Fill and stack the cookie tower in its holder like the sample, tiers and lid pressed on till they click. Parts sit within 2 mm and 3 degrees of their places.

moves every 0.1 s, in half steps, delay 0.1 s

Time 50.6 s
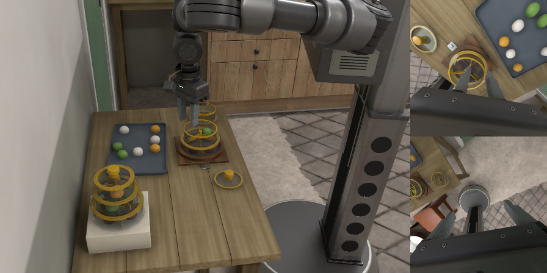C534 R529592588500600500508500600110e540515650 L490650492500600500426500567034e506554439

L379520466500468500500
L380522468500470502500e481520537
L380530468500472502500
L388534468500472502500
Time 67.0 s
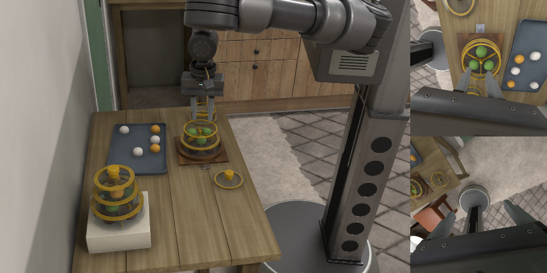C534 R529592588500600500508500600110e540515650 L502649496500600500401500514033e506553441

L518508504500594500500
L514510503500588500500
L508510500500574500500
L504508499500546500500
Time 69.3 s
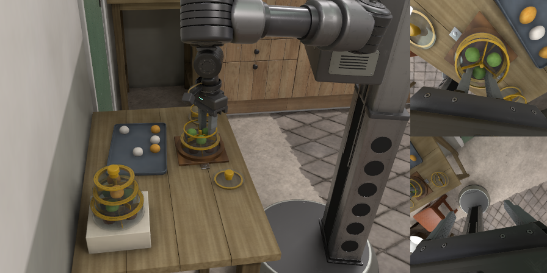C534 R529592588500600500508500600110e540515650 L506660496500600500437500577030e503561443

hold
hold
L500500500500500500497
L500500500500500500496
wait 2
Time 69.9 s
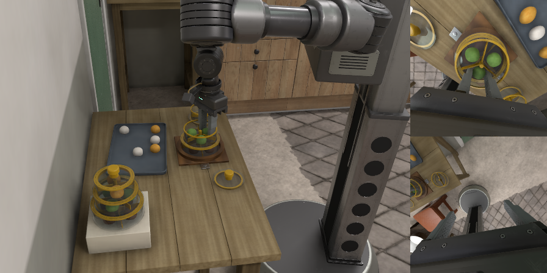C534 R529592588500600500508500600110e540515650 L506660496500600500437500577027e503561443

hold
L502498500
L502498500500502502500
L502498502
L502500502500500500503
hold
L502502500
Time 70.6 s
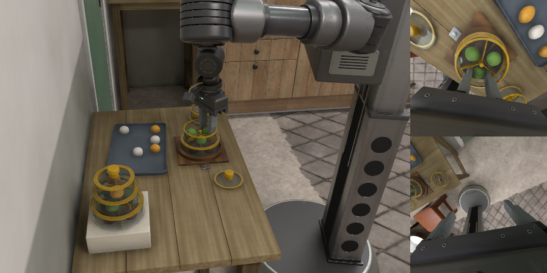C534 R529592588500600500508500600110e540515650 L506660496500600500437500578028e503561444

hold
hold
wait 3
L500490500
L500480500
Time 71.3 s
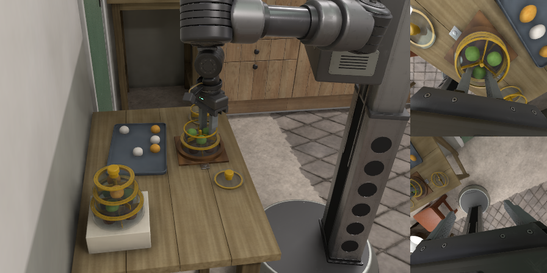C534 R529592588500600500508500600110e540515650 L506660497500600500437500578030e503561444

L500470500
L500466500
L500458500
L499456506500500500540
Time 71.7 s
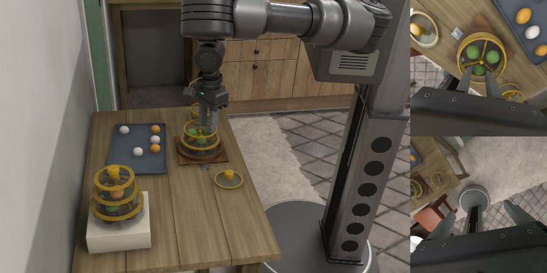C534 R529592588500600500508500600110e540515650 L506654496500600500437500578030e504556443

L499470533500500500540
L495490565500498500540e480486567
L492512599500498500540
L488524614500498500535
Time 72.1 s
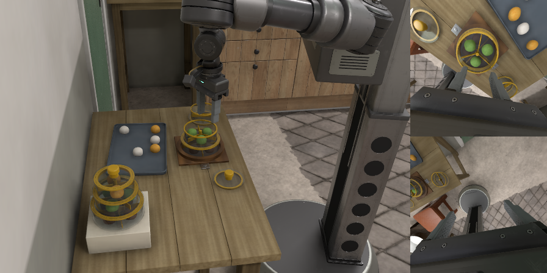C534 R529592588500600500508500600110e540515650 L506650502500600500437500577058e503553448

L490532625500498500500
L491532621
L493532603500496500500e488528608
L494530581e494524581
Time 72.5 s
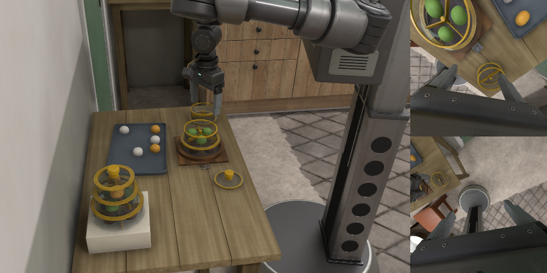C534 R529592588500600500508500600110e540515650 L504655524500600500435500576093e498557471

L495522548e498516547
L497516522
L499506504502500502500
L500502500
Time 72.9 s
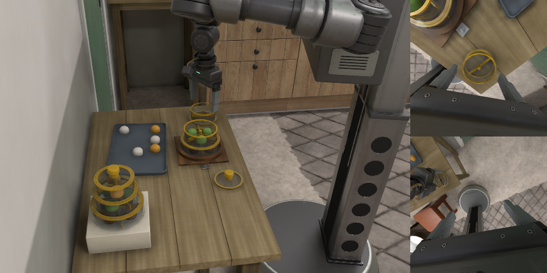C534 R529592588500600500508500600110e540515650 L503659536500600499434501575093e497561483

hold
L500500500
hold
hold
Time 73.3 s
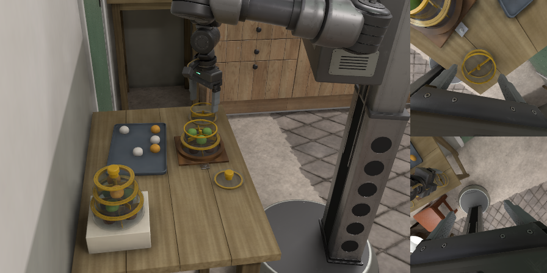C534 R529592588500600500508500600110e540515650 L503660536499600500434500575093e497561483

hold
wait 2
L500514500
L498528498
L498542498
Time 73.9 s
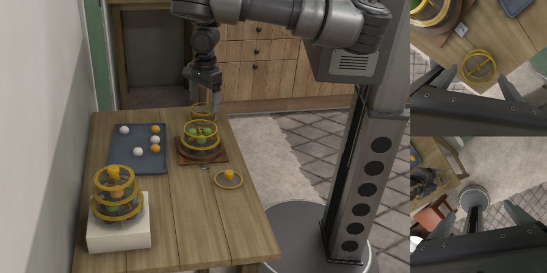C534 R529592588500600500508500600110e540515650 L503660536499600500434500575093e497562483

L498544500500500500497
L500536500
L500524500
L502510500
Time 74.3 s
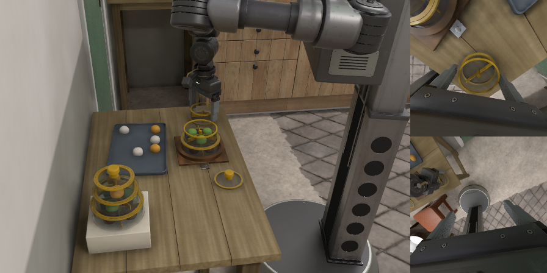C534 R529592588500600500508500600110e540515650 L503668536500600500434500575093e496568484

L502504500500500500497
hold
L500500500500500500497
hold
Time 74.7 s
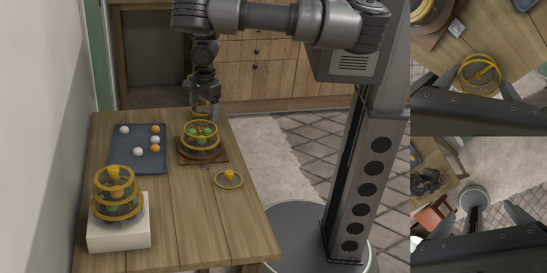C534 R529592588500600500508500600110e540515650 L503670536500600500434500575087e496570484

L500500500500500500497
hold
L500500500500500500497
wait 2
L500482500
